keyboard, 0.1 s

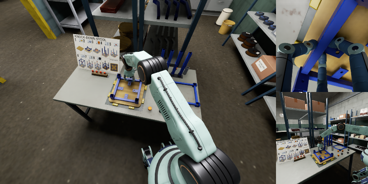R -70 722 610, 1 100 9, -22 9 -97, 23, tips 0 -18 145, 18 10 147, -17 11 147. Base. Camera 783, 0 84 55, 100 0 0

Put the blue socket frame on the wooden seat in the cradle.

> f4 k1
